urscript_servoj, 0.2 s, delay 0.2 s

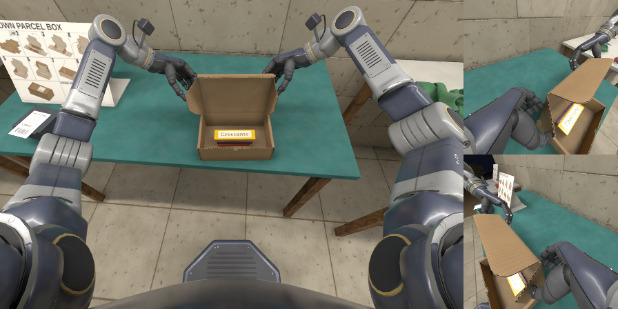R joints 31 81 -67 49 107 -81 -3, 599 -124 972, -46 43 -77, 81 55 -18, 46, tips 14 15 124, 21 77 125, 4 77 125, -12 77 122, -28 79 109. L joints 31 69 -47 60 85 -88 7, 585 131 971, -41 -49 -77, -87 46 18, 48, tips 13 -14 125, 20 -77 125, 4 -77 125, -13 -77 122, -28 -79 109. Torso joints 521. Base. Head 0 58. Camera 104 0 1367, 53 0 -85, 0 -100 0
servoj([0.5375, 1.4067, -1.1772, 0.8547, 1.8697, -1.4186, -0.0564]) # right
rq_move(132) # right
set_thumb([0.014, 0.015, 0.124]) # right
set_index([0.021, 0.077, 0.125]) # right
set_middle([0.004, 0.077, 0.125]) # right
set_ring([-0.012, 0.077, 0.122]) # right
set_little([-0.028, 0.079, 0.109]) # right
servoj([0.5468, 1.1981, -0.8219, 1.0542, 1.4790, -1.5300, 0.1300]) # left
rq_move(129) # left
set_thumb([0.013, -0.014, 0.125]) # left
set_index([0.020, -0.077, 0.125]) # left
set_middle([0.004, -0.077, 0.125]) # left
set_ring([-0.013, -0.077, 0.122]) # left
set_little([-0.028, -0.079, 0.109]) # left
set_torso([0.521])
set_base([0.000, 0.000, 0.0000])
set_head([0.0002, 1.0111])

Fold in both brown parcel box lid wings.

servoj([0.5851, 1.3605, -1.1807, 1.0258, 1.8319, -1.3458, 0.0226]) # right
rq_move(166) # right
set_thumb([0.015, 0.017, 0.124]) # right
set_index([0.021, 0.076, 0.125]) # right
set_middle([0.004, 0.078, 0.125]) # right
set_ring([-0.013, 0.077, 0.122]) # right
servoj([0.5611, 1.1354, -0.8351, 1.1989, 1.4416, -1.4871, 0.1983]) # left
rq_move(166) # left
set_thumb([0.016, -0.019, 0.124]) # left
set_index([0.021, -0.077, 0.125]) # left
set_base([0.000, 0.000, -0.0002])
set_head([-0.0025, 1.0102])
